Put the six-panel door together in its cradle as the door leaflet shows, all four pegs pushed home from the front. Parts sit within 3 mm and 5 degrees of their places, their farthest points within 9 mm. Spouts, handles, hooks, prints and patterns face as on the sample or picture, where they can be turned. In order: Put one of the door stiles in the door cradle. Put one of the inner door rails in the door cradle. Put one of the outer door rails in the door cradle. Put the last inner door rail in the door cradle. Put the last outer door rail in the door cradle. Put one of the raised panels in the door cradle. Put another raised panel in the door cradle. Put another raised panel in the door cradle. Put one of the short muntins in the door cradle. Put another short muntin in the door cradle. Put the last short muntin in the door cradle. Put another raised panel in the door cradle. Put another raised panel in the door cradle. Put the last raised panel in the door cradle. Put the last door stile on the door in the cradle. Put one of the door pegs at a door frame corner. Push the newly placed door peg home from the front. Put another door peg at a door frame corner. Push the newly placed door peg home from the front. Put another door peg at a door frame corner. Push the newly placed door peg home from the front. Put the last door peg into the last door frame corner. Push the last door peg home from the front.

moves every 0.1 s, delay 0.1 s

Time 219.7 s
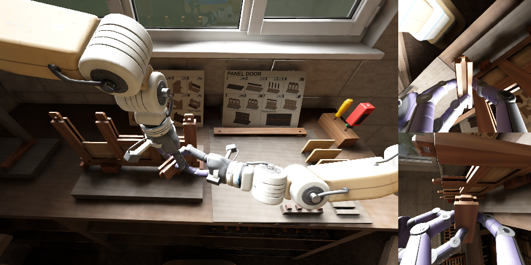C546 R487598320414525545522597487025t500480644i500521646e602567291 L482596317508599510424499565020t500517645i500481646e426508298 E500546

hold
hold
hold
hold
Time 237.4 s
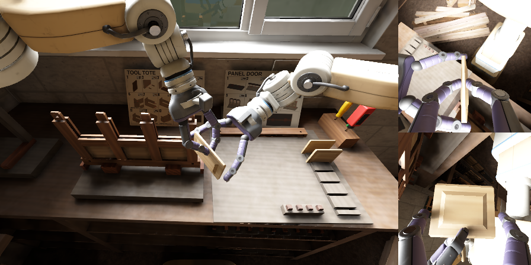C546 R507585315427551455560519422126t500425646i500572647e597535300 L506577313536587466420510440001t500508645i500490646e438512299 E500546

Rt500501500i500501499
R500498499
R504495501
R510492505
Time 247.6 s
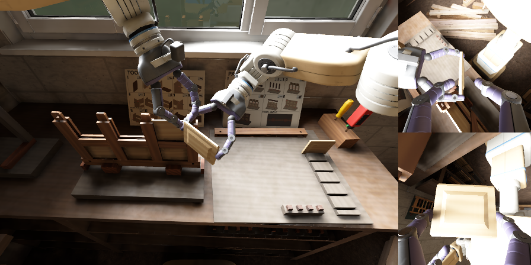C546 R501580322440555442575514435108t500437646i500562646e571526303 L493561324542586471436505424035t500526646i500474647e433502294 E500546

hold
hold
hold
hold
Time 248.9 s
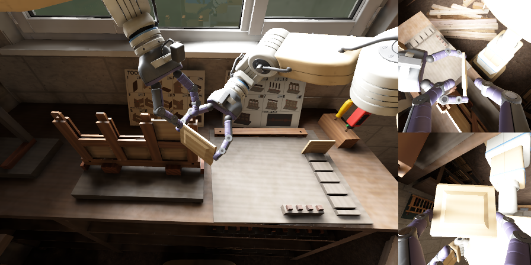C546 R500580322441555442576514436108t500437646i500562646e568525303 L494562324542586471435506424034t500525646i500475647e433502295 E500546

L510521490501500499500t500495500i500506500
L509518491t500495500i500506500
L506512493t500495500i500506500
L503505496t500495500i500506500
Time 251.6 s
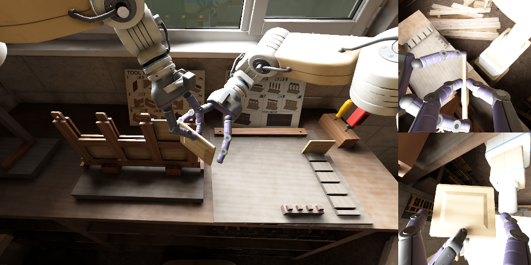C546 R500580322441555442576514436126t500425646i500574646e568525303 L498572320543586472436507424001t500509645i500492646e429510298 E500546

R501498498
R504495501
R509491506
R518486513500501500500
R526485517500504500500 L499499498
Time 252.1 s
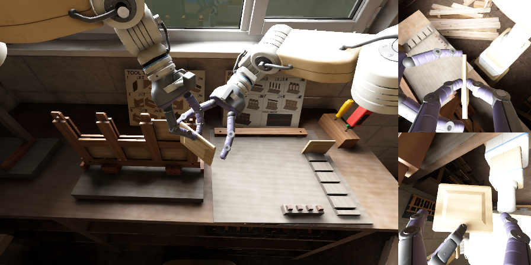C546 R503578324440555442576514436126t500425646i500574646e568525303 L498572320543586472436507424001t500509645i500492646e429510298 E500546

R535496515499511501500 L493497499500498500500
R543510511499519502500 L485493501499495499500
R551519508499525502500 L473487504498491498500
R556522508498529502500 L460483507498487498500e462494491
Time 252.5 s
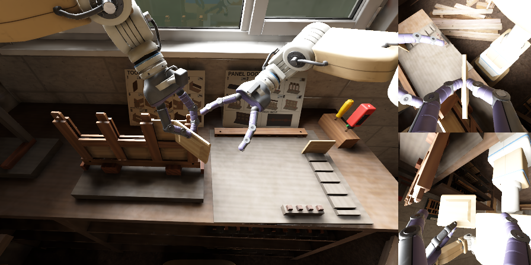C546 R519579332428553455560515421126t500425646i500574646e582524302 L493570322545585474440507420001t500509645i500492646e425511298 E500546

R557524508498530502500 L449479509497484498500e455489484
R558525509499531502500 L441476510496482497500e455491481
R556523510499531502500e554526457 L439475511496481497500e460491478
R556524510498531502500e544522456 L439476511496481497500e467490477
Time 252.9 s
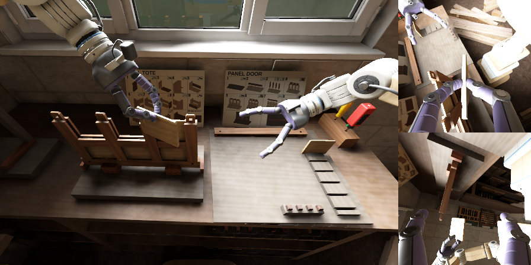C546 R544590338414550492518514403126t500425646i500574646e616537289 L470561327555582483463506407001t500509644i500492646e404507292 E500546

R556524510499530502500 L442477511497481498500e475487477
R556524510499530503500 L446478513497482498500e485487481
R555524510499531503500 L456482521497486498500e505487494
R554524510499531502500 L469489530498490499500
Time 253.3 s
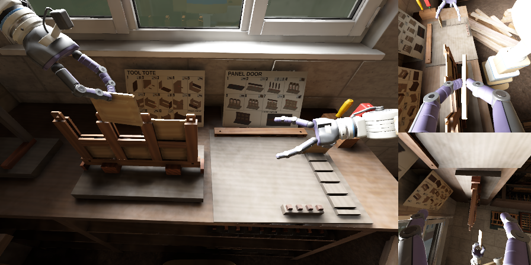C546 R569601344417547530472511405126t500425646i500574646e633546269 L446551334562579495490502401001t500509644i500492646e390503281 E500546

R555525511498531502500 L484497536499494500500
R556525511499531503500 L496505535
R556525511499531503500 L501510523
R554524510499532502500 L501513508
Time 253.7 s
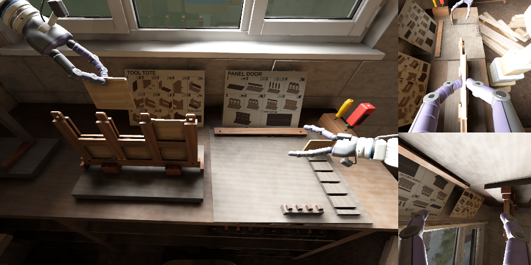C546 R594612350437546563432507427126t500425646i500574646e638550255 L440551348563578498497499400001t500509644i500492646e403500288 E500546

R552524510499532502500 L499508500
R551523511499531502500 L499502498
R551525512499531502500
R549525512499530502500
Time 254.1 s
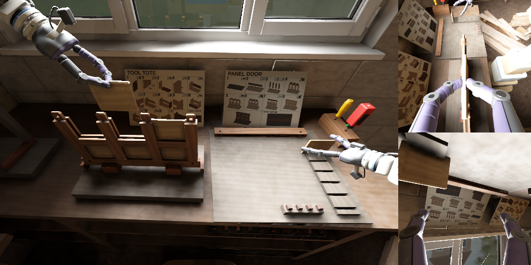C546 R619623356471546584406503466126t500425646i500574646e639555251 L440554350562578498497500400001t500509644i500492646e405503290 E500546

R541523511499525502500e490517514
R530521508499519501500
R515517505500511500500
R503515501
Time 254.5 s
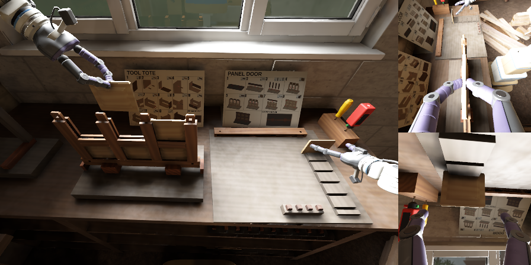C546 R636633360499547588400500498126t500425646i500574646e635562255 L440555350562578498497500400001t500509644i500492646e405503290 E500546

R499508500500501500500
hold
hold
hold
R498498499
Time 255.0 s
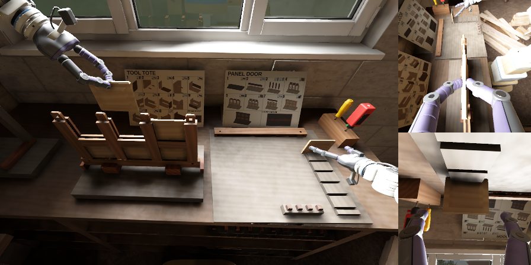C546 R637637360500547588400500500126t500425646i500574646e633565257 L440554350562578498497500400001t500509644i500492646e405503290 E500546

R498498499
R497497500
R497497500
hold
hold
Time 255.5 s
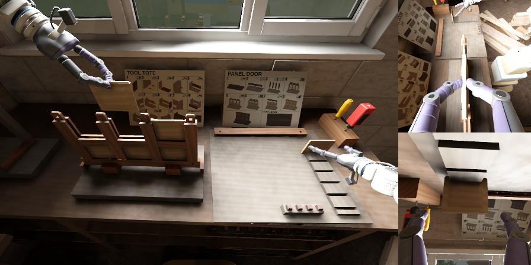C546 R636637361500547588400500500126t500425646i500574646e633565257 L440554350562578498497500400001t500509644i500492646e405503290 E500546

R499501502 L499504498502498500500t500472482i500543466
R499505507 L498509497503497500500
R498509512 L497511497
R498513516 L498511498
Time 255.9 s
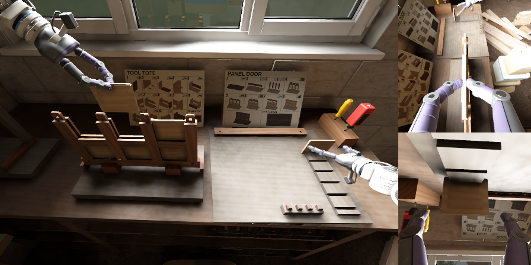C546 R636638362500547588400500500126t500425646i500574646e632567259 L440557350562578501499502400001t500509644i500492646e400505289 E500546

R499514516 L500514498
R499512513 L499517498
R499508510 L499515497
R499504507 L499510497
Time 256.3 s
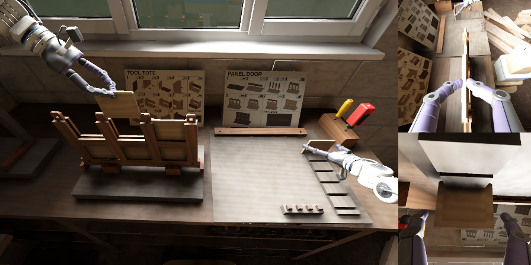C546 R636644369500547588400500500126t500425646i500574646e624574266 L440563350562578502500502400001t500509644i500492646e397509289 E500546

R499501503 L499507497
L500504497
hold
L499500498
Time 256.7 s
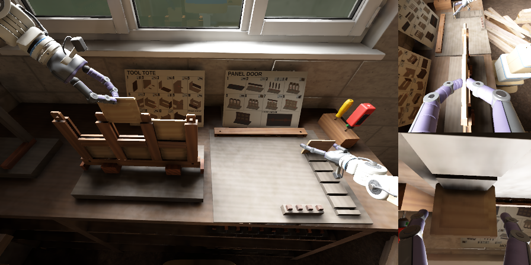C546 R636646372500547588400500500126t500425646i500574646e620576269 L440567350562578502500503400001t500509644i500492646e395511289 E500546

hold
hold
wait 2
R500497498
hold
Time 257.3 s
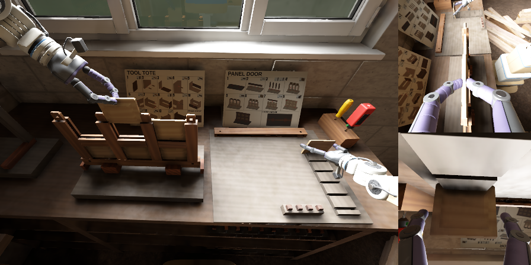C546 R636646372500547588400500500126t500425646i500574646e620576269 L440567350562578502500503400001t500509644i500492646e395512289 E500546

hold
hold
Rt500512500i500488500 L499504498
L499510498
Ri500492500 L499518498
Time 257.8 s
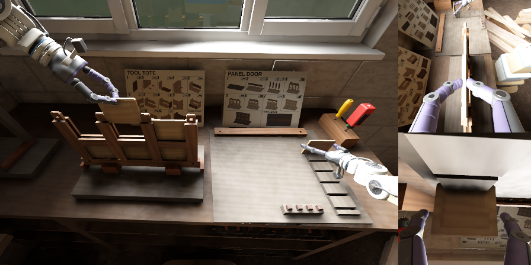C546 R636646372500547588400500500126t500428647i500571647e620576269 L440568350562578502500503400001t500509644i500492646e395512290 E500546

Rt500506502i500488503 L499524497
Rt500519503i500468503 L499528497500499500500
Rt500534502i500447497 L499527497500499501500
Rt500538500i500444494 L499522498
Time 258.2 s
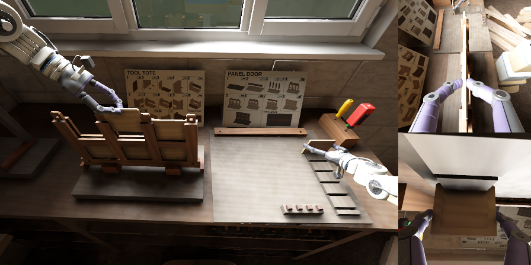C546 R636646372500547588400500500107t500437647i500561648e621576268 L440578350562578502500502400001t500509645i500492646e392519290 E500546

Rt500539498i500445492 L499516498
R499498498t500536498i500448493 L499511498
Rt500533499i500452495 L499506498
Rt500529500i500456497 L499503498
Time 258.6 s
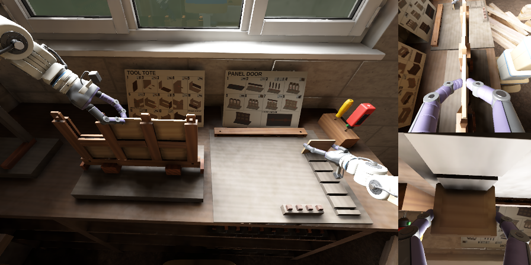C546 R636646372500547588400500500105t500439647i500560648e621576268 L440586350561579502500502400001t500509645i500492646e390523291 E500546

Rt500524501i500463499
Rt500520501i500468500
Rt500517502i500473501
Rt500515502i500476501
Rt500514502i500478501
R499496499i500480501 Lt500478488i500535476
R499491498 Lt500492497i500513494
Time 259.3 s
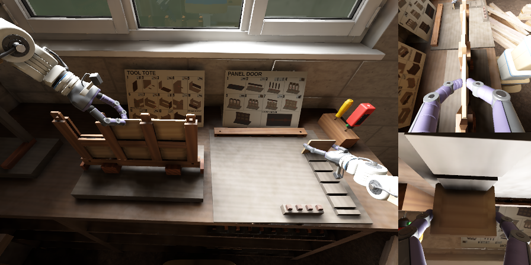C546 R636646372500547588400500500107t500437647i500560648e620576269 L440587350562579502500503400001t500509644i500492646e390524291 E500546

R499482498t500514501i500481501 Lt500501500i500499500
R499470499 Lt500503500i500497500
R498459498 Lt500505500i500496500
R490459494500496499500t500512502i500481502 Lt500516500i500484499
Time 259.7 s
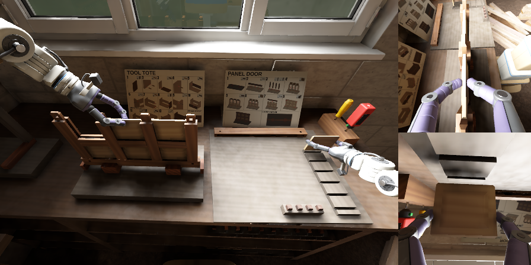C546 R636637371501547588400500501107t500438646i500561647e626571266 L440587350561579502500502400007t500512645i500489646e390524291 E500546

R480463489500490499500t500511502i500483502 L499497497t500515501i500485500
R467469483501482498500t500510502i500484502 L495493497t500509500i500489500
R456476478502476498500 L491488497t500502501
R450479475502473498500t500511502i500483502 L487482496
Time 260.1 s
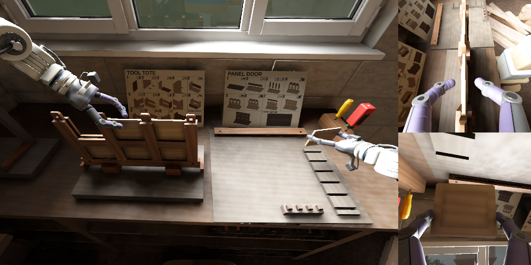C546 R626623366486547587402503482107t500438647i500561647e635559258 L438586349561579502500503400035t500526646i500475646e390523290 E500546

R446478474502471497500t500512502i500482502 L484477492
R446478474503470497500 L487478479
R446478474503470498500t500513502i500481502 L494482466e472492474
R446478474502471497500i500480502e501489505 L502481455500502500500e469496470
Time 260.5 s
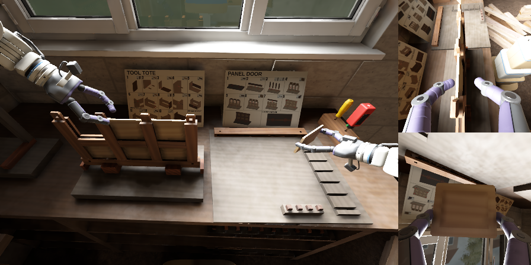C546 R602615355453545576418508444107t500438647i500561647e639553253 L433577344561579503501503400035t500526646i500474646e386519286 E500546

R444477474502470497500t500513501 L511479450501505500500e475497472
R445477474502470497500 L527481460502511501500e494495491
R446479475501471497500 L544485473502517502500e515490512
R447479477501471498500 L555487484502521503500
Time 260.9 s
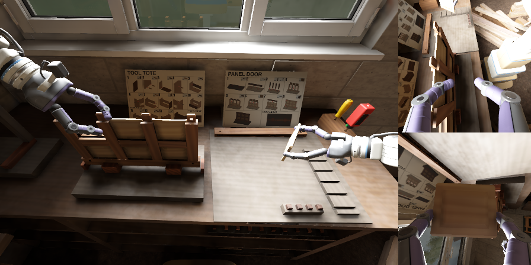C546 R581606345430546554445513418107t500438647i500561647e640548255 L440570328561580500493506400035t500526646i500474646e376517275 E500546

R446478477502471498500 L559488489503522503500
R444477475502470497500t500512502i500482502 L561488490503522502500
R444477474502471497500 L559489490503522502500
R443476474502471497500e476487542 L559489490504522502500
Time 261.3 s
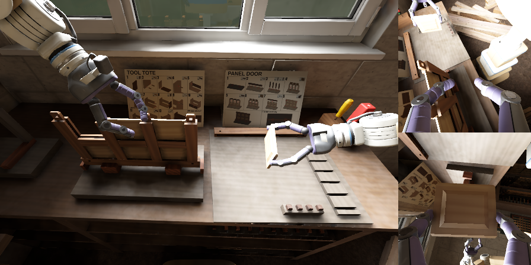C546 R554596332414549517490518402107t500438647i500561647e635546265 L467565321553583482457508410035t500526646i500474646e391510286 E500546

R444477475502471497500e469485545 L557489491504521502500
R443477475502471497500e462482546 L557489491504521502500
R444478476502472497500 L555490492503520502500
R450480477501475497500 L545495492503516501500
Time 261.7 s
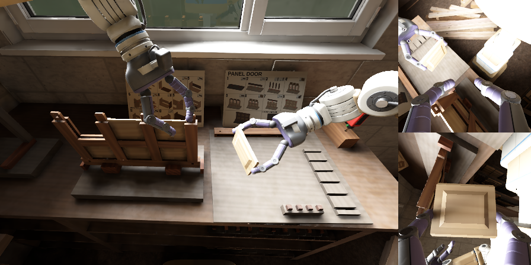C546 R530587320417553482533520408107t500438647i500561647e623539282 L493561317541586471430510429035t500526646i500474646e420501293 E500546

R456482480501478498500 L534499491503512501500
R467487485501485498500 L519504492502506500500
R479491490501491499500 L509508493
R490495495501496500500 L503506495500500499500
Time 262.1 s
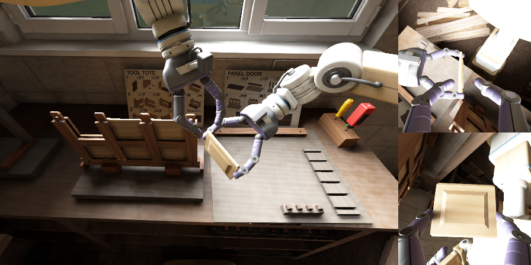C546 R514581312427556460558520421107t500438647i500561647e605532296 L506561315535588468420511441035t500526646i500474646e441499292 E500546

hold
L500499498500500500500
hold
hold
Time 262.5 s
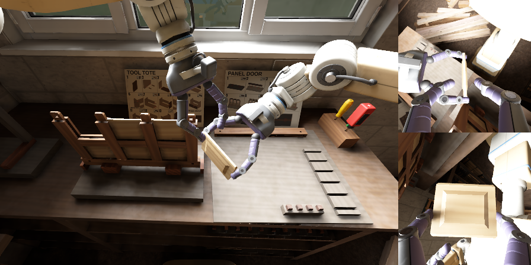C546 R512581312428556459560520423107t500438647i500561647e603531297 L507563314536588468420511441035t500526646i500474646e441500292 E500546

hold
hold
L498499498
R499500499 L498499498
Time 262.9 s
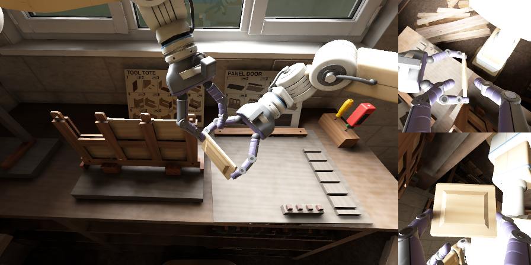C546 R512581312428556459560520423107t500438647i500561647e603531297 L506562314536588468420511441035t500526646i500474646e441500292 E500546

hold
L498500498
hold
L498499498
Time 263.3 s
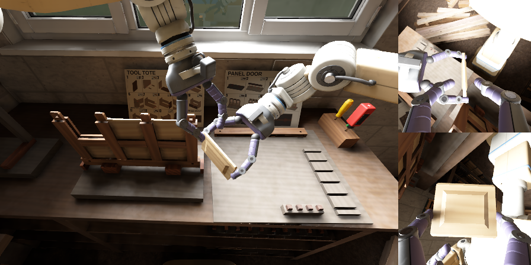C546 R512581312428556459560520423107t500438647i500561647e603532297 L506563314535588468420511441035t500526646i500474646e441500293 E500546

L499501497t500494500i500504501
L501506496
L504513493501500499500t500494499i500505500
L507520490t500494500i500506500e495512508
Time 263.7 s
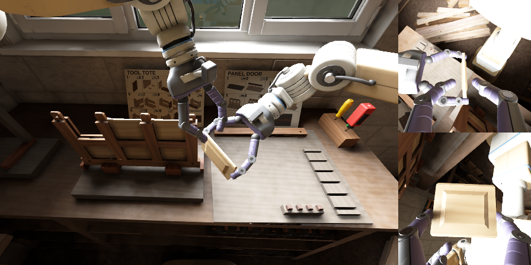C546 R512581312428556459560520423107t500438647i500561647e603532297 L507565314536588468420511441027t500521646i500477647e441501293 E500546

L507520491501500499500t500495500i500506500
L505515493t500495500i500506500
L503509494t500495500i500506500
Lt500495500i500506500
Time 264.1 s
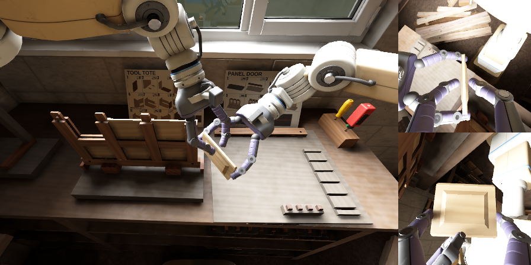C546 R512581312428556459560520423107t500438647i500561647e603532297 L510573311536588469420512441014t500515646i500484647e439506296 E500546

Lt500495500i500506500
Lt500495500i500506500
Lt500497500i500502500
Lt500488494i500519491
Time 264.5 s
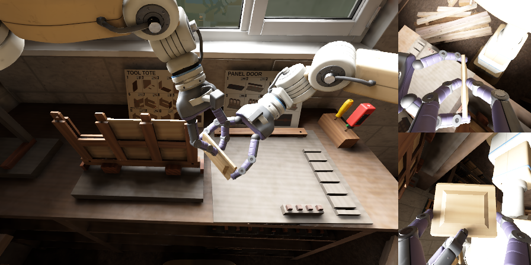C546 R512581312428556459560520423107t500438647i500561647e603532297 L511573311537588469420512441005t500510647i500488648e438507296 E500546

Lt500477486i500535477
Lt500469478i500545464
Lt500470480i500544466
Li500544466
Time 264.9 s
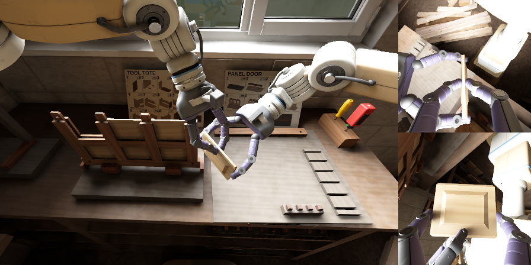C546 R512581312428556459560520422107t500438647i500561647e603532297 L511573311537588469420512441001t500507645i500490646e438507296 E500546

hold
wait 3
L499498499
hold
hold
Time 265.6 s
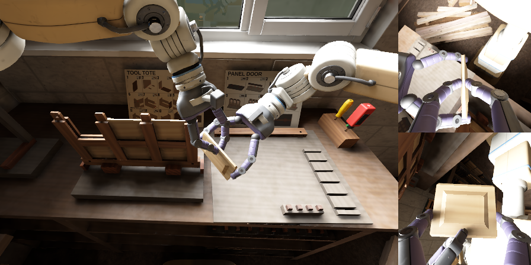C546 R512581312428556459560520422107t500438647i500561647e603532297 L511573311537588469420512441001t500507645i500490646e439507296 E500546

B500501500
B500507500
B500519500
B500533499
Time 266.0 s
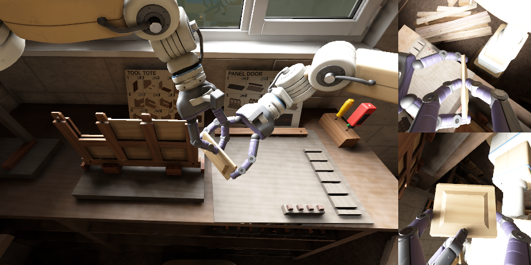C546 R512581312428556459560520422107t500438647i500561647e602532297 L510573311536588469420512441001t500507645i500490646e438507296 E500546

B501544499
B501552499
B500558498
B500562498
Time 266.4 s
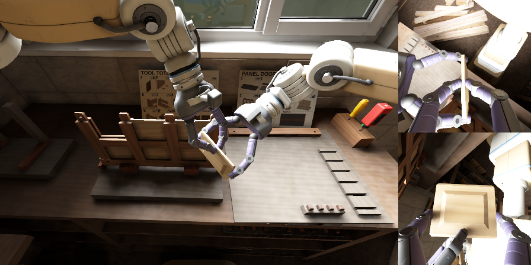C546 R512581312428556459560520422107t500438647i500561647e605532297 L510573311537588469420512441001t500507645i500490646e441507296 E500546

Rt500513502i500481502 B501559499
B501556499
B500547499
R501499498 B500537499
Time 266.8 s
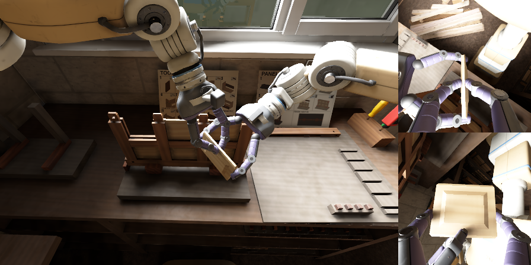C546 R513581312428556459560520422107t500438647i500561647e606532297 L511573311537588469420512441001t500507645i500490646e442507296 E500546

B500524500
B500512500
hold
hold
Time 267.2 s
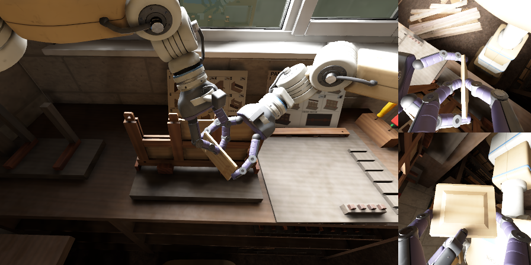C546 R513581312428556459560520422107t500437647i500561647e604532297 L511573311537588469420513441001t500507645i500490646e441507296 E500546

hold
hold
hold
Rt500508501i500489501
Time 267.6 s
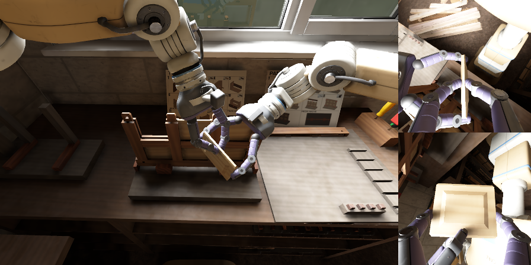C546 R512581312428556459560520422107t500437647i500561647e602532297 L511573311537588469420512441001t500507645i500490646e439507296 E500546

Rt500501500i500499500 L499499498
Rt500498500i500502500
Rt500496500i500504500
Rt500493500i500507500
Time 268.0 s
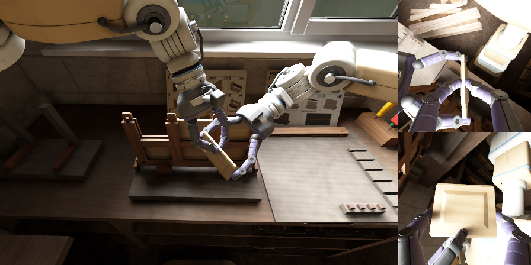C546 R512581312428556459560520422111t500435647i500563647e603532297 L511573311537588469420512441001t500507645i500490646e439507296 E500546

hold
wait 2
Rt500501500i500501500
hold
R501497500
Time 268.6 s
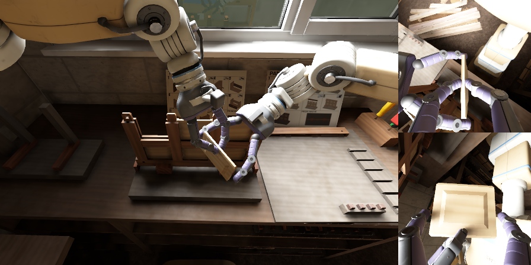C546 R512581312428556459560520423124t500429646i500570647e603532297 L511573311537588469420512441001t500507645i500490646e439507296 E500546

R504494502
R510490504
R516486508
R517484509 L496497499500499500500i500545465
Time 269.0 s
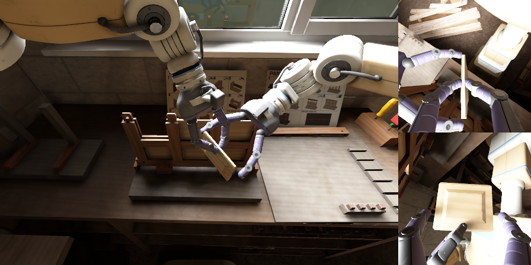C546 R516579314428556459560520422124t500430646i500570647e603530296 L511573311537588469420512441001t500507645i500490646e439507296 E500546

R514487507 L491495502499496499500
R507492503 L481491506498491498500
L468485512497485498500
L458479517495480497500
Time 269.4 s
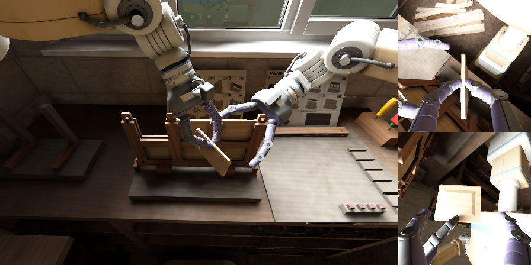C546 R521574317428556459560521422124t500430646i500570647e604526295 L505571313541587471427512433001t500507645i500490646e433507297 E500546

L451476519494477496500
L447475521494475497500
L446474522494474497500
L447473521493474496500e459497482
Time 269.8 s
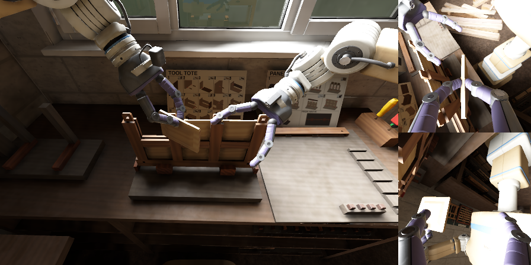C546 R522574317428556459560520422124t500430646i500570647e605526295 L485561323554582481456509411001t500507645i500490646e411508295 E500546

L448474521494474496500
L455478525495477497500
L466484533496482498500
R501499499 L481493537497489499500e524488506
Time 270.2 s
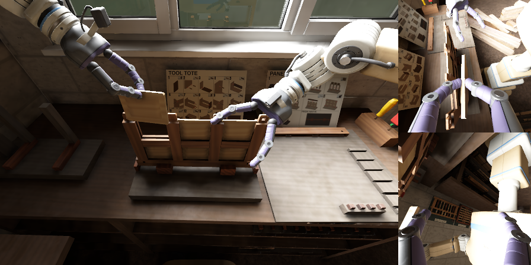C546 R522574317428556459560520423124t500430646i500570647e605526295 L464551335563577496491502400001t500507645i500490646e396507287 E500546

L494501536e538489513
L500507528
L503511513
L501511503
